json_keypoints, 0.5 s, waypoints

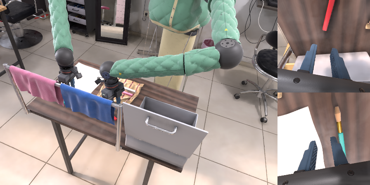R 853 -152 858, -1 0 -100, 96 28 -1, 28. L 796 132 874, 1 24 -97, -100 8 1, 28. Camera 1330 587 1653, -62 -38 -69, -60 80 10
{"right": {"points": [854.0, -152.2, 977.7, 829.9, -158.7, 857.9, 875.9, -145.1, 857.5]}, "left": {"points": [794.6, 104.2, 990.1, 772.1, 134.4, 873.7, 820.0, 130.5, 873.3]}}

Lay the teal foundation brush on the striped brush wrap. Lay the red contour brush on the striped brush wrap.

{"right": {"points": [895.1, -170.6, 958.1, 871.6, -177.4, 838.2, 917.6, -163.8, 838.0]}, "left": {"points": [796.1, 98.5, 952.9, 774.6, 131.4, 837.0, 822.4, 127.7, 837.0]}}
